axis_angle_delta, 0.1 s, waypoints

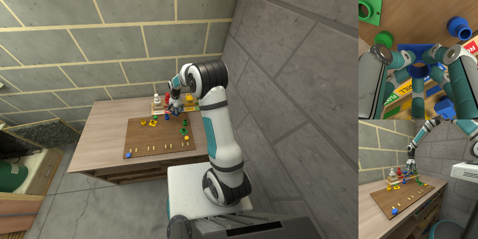R 617 130 149, -1 -1 -100, 100 -6 -1, 25, tips 0 -19 145, 20 -6 146, 13 17 146, -12 16 146, -18 -6 146. Base. Head -7 54. Camera 15 179 876, 58 -7 -81, -12 -99 0

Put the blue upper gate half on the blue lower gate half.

position: 2.8 -0.7 0.8; rotation: -0.01 -0.05 1.00 6.1; gripper: 1.0; thumb: 0.0 2.4 -1.6; index: -3.4 1.0 -2.6; middle: -2.3 -2.9 -2.7; ring: 2.1 -2.8 -2.6; little: 3.5 1.1 -2.8
base: 0.0 0.1 0.0
